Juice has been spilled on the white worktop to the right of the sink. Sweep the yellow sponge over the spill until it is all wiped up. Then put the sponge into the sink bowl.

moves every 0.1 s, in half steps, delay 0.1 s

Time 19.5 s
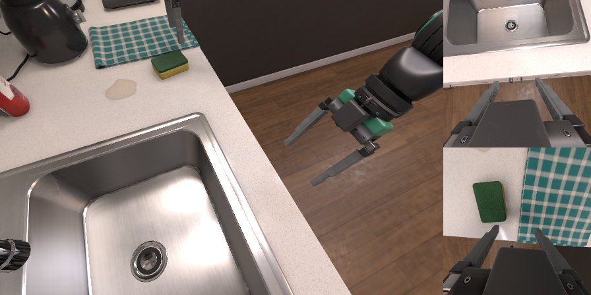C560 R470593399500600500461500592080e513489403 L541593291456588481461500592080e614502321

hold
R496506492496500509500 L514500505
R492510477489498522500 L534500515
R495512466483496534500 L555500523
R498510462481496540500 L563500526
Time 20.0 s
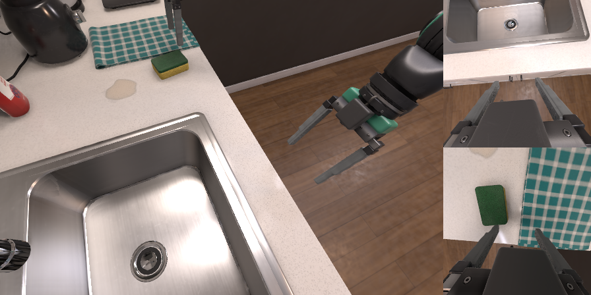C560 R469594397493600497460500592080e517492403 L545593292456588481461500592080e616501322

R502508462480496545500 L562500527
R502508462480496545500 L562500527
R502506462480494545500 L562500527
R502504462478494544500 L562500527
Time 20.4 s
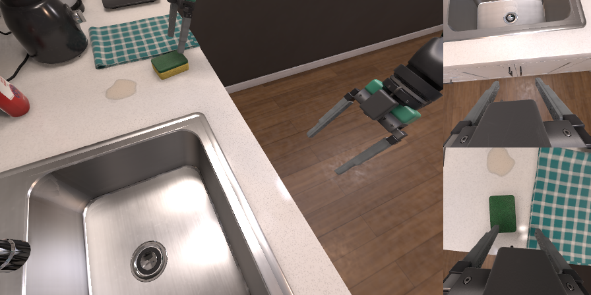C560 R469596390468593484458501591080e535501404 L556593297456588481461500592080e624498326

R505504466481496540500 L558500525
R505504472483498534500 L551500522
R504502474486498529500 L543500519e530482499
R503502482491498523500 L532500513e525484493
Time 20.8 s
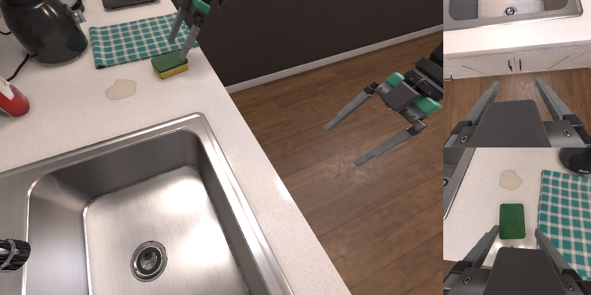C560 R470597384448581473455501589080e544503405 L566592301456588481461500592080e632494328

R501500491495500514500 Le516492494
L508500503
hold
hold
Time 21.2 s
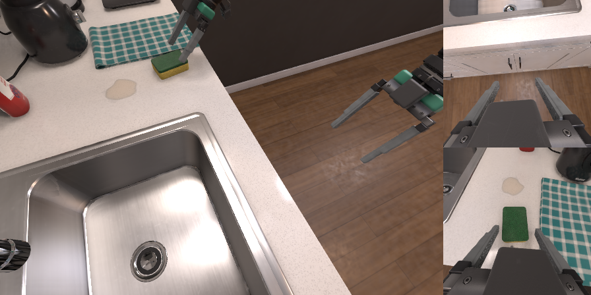C560 R470597383442576471455500589080e545503405 L569592303456588481461500592080e635493327

hold
hold
L500504500
Re512510501 L500510500e498510499
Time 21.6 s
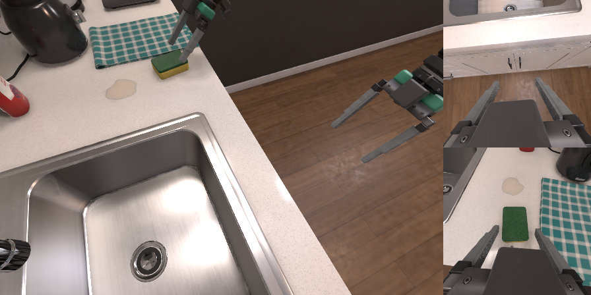C560 R470597383442576471455500589080e545503405 L569593303456588481461500592080e635493327

Re523520502 L500518500e500518500
Re532530503 L500524500e502526501
R500498500e536536504 L500528500e502530501
Re539540504 L500534500e502536501
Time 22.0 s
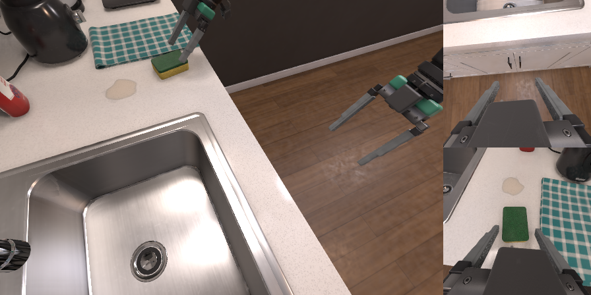C560 R470597383442576471455500589080e548506405 L569596303456588481461500592080e635495327

Re539544504 L500540500e501540498
Re536548504 L500544500e501546498
Re535550503 L500548500e500548500
Re532550503 L500550500e500550500
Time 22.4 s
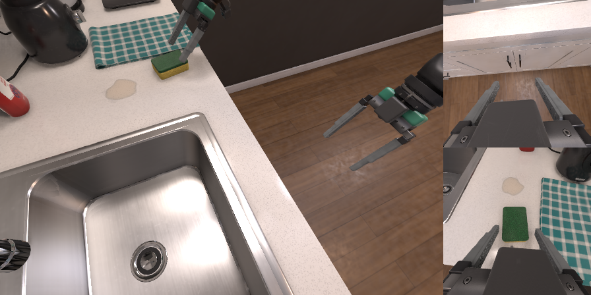C560 R470597383442576471455500589080e555513406 L569603303456588481461500592080e635502327

Re528550503 L500552500e500550500
Re526550502 L500552500e498552499
Re523550502 L500552500e498552499
Re520550502 L500552500e500552500
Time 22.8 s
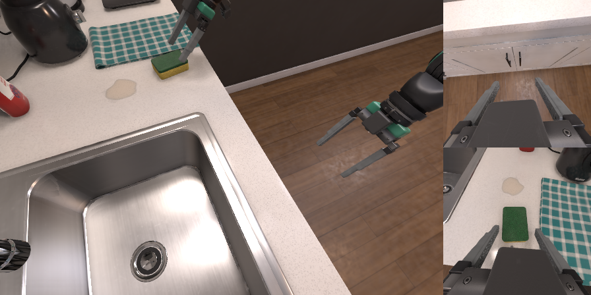C560 R470597383442576471455500589080e560522407 L569612303456588481461500592080e635511327

R498500499e519550501 L500550500e500550500
Re516550502 L500548500e502550501
Re514548501 L500544500e503546502
Re512542501 L500538500e503542502
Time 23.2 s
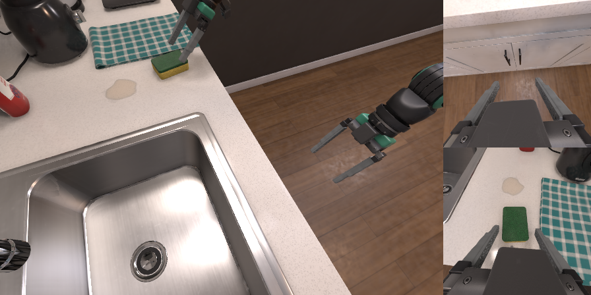C560 R470597383442576471455500589080e564531407 L569621303456588481461500592080e635520327

R500502500e509536501 L500534500e502534501
Re506528499 L500528500e500528500
L500522500e500522500
L500516500e500516500
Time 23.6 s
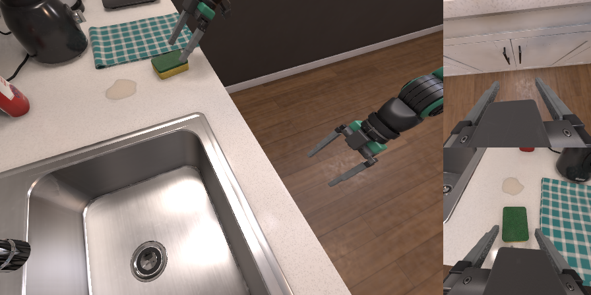C560 R470597383442576471455500589080e565538407 L569627303456588481461500592080e635527327

hold
hold
hold
R488520489499492502500
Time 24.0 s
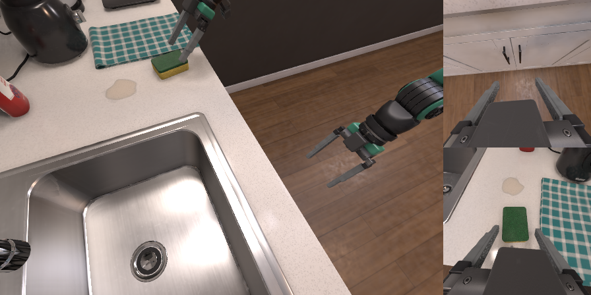C560 R470597383442576471455500589080e566540407 L569628303456588481461500592080e635529327

R475536480499484502500
R470542476499482502500
R475536480500484500500
R485526487
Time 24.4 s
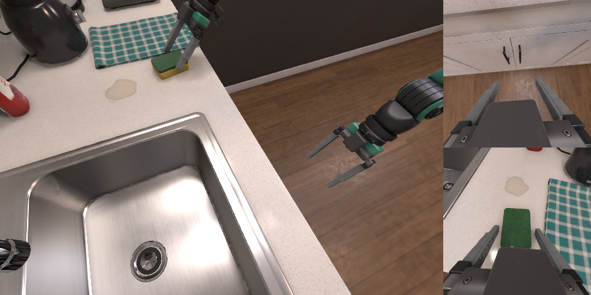C560 R466602379444575466448500585080e561540407 L569628303456588481461500592080e635529327

R493518493500494500466
R495508496500498500500
R497504498
hold
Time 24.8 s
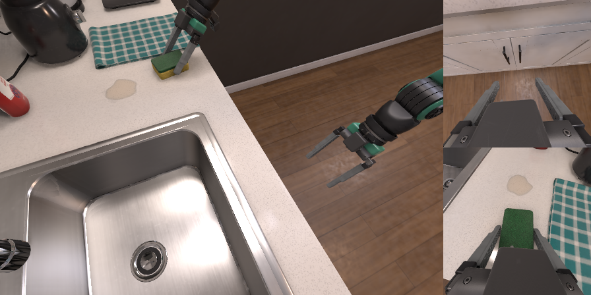C560 R465605378445575464445500583063e557540406 L569628303456588481461500592080e635529327

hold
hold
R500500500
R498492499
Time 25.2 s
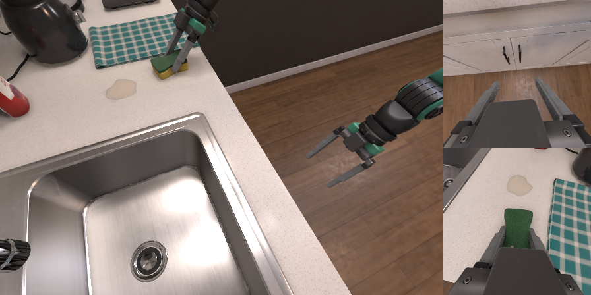C560 R464605378445575464445500583047e556540406 L569628303456588481461500592080e635529327

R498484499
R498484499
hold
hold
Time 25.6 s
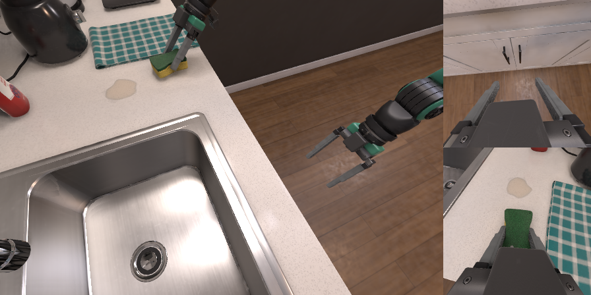C560 R464603378445575464445500583047e556540406 L569628303456588481461500592080e635529327

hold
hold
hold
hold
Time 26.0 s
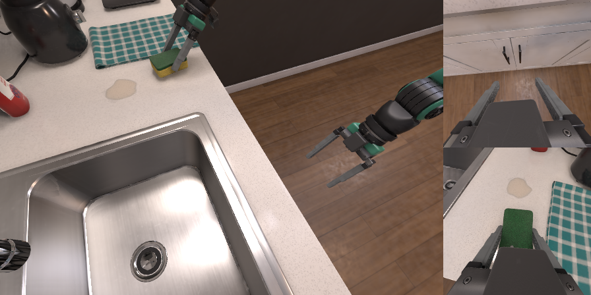C560 R464603378445575464445500583061e557540406 L569628303456588481461500592080e635529327

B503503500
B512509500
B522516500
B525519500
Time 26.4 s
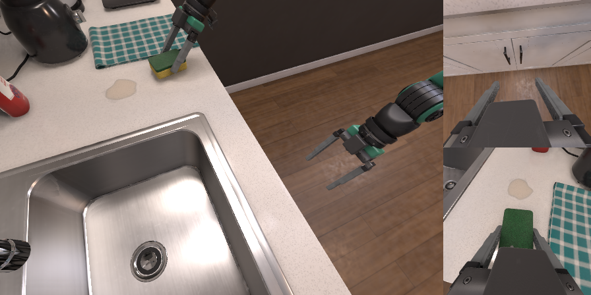C560 R463603375445575464445500583064e556540404 L568629300456588481461500592080e634529325

B518514500
hold
hold
hold
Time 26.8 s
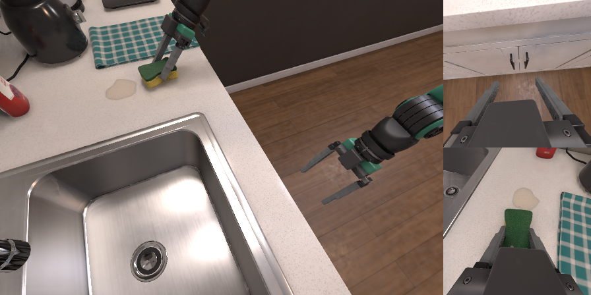C560 R458603367445575464445500583047e551540396 L563628292456588481461500592080e629529317

hold
hold
hold
R471500489
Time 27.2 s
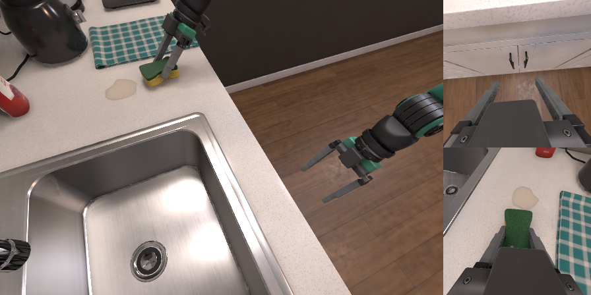C560 R459603368445575464445500583047e551540396 L564628293456588481461500592080e630529318

R442500475
R419500466
R419502466
R437512474
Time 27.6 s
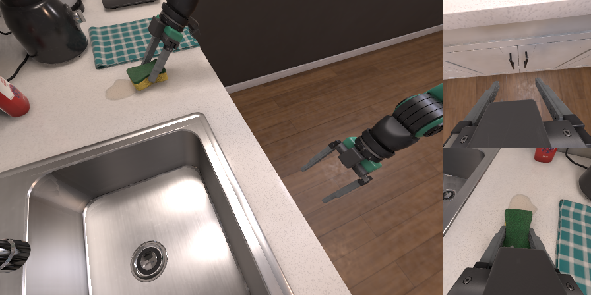C560 R449603364445575464445500583047e543539395 L564628293456588481461500592080e630529318

R456520483
R458518482
R451510479
R438504473
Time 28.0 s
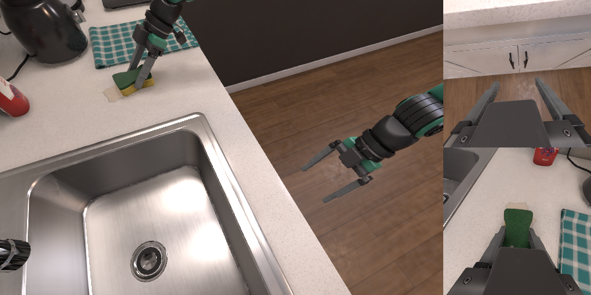C560 R440606360445575464445500583047e531537393 L564628293456588481461500592080e630529318

R437504472
R435502473
R441502480
R464502509
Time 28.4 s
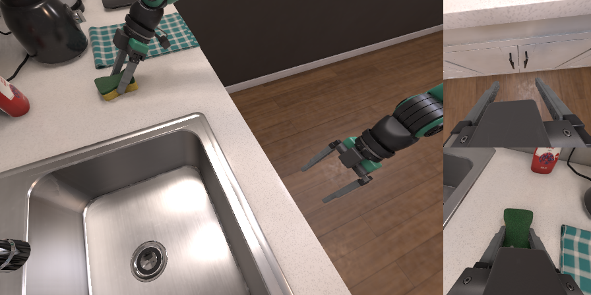C560 R429606356445575463445500583047e517531390 L564629293456588481461500592080e630529318

R496502536
R527502551
R548504547
R558504529
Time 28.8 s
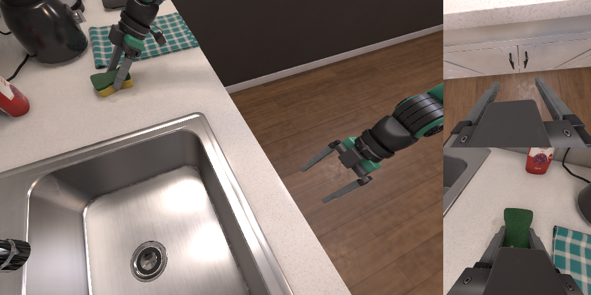C560 R428605361445575463445500583047e513529391 L563629293456588481461500592080e630529318

R562504510
R554504480
R542504456
R521504444
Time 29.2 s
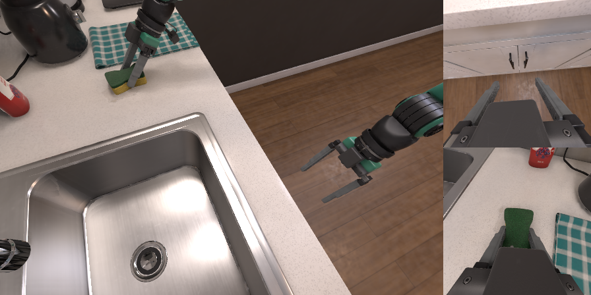C560 R437606361445575464445500584047e526535393 L564629293456588481461500592080e630529318

R502504442
R476504451
R455502460
R440502467
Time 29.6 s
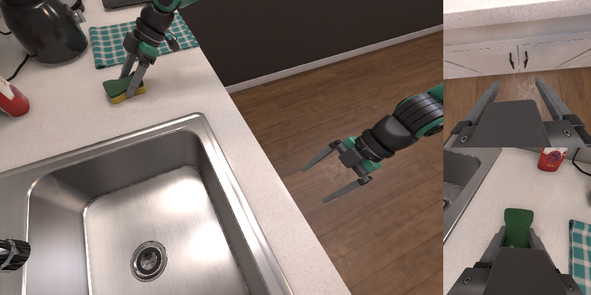C560 R436606352445575464445500584047e525534389 L564629293456588481461500592080e630529318

R442500468
R466488461
R499476447
R528466424
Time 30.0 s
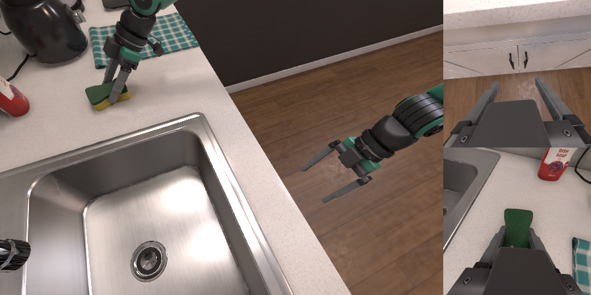C560 R427605346445575464445500583047e512527384 L563629293456588481461500592080e630529318

R543462403
R548468389
R547476391
R533488423
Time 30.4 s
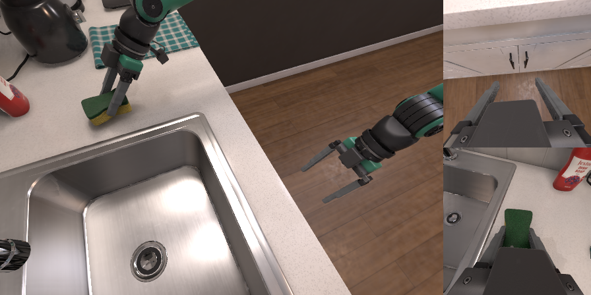C560 R434599329445575464445500584047e518529379 L564628293456588481461500592080e630529318

hold
R504498491
hold
hold
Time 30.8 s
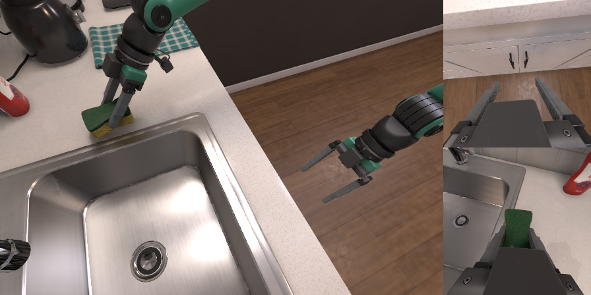C560 R438598322445575464445500584047e519529375 L564628293456588481461500592080e630529318

B500501501
B501508511
B502520528
B502532546
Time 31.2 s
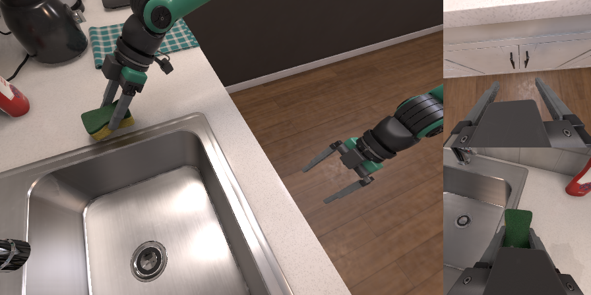C560 R439598318446575463443500582047e520529374 L565629291456588480459500591080e630529317

B502540556
B502540556
B502534546
B501521529
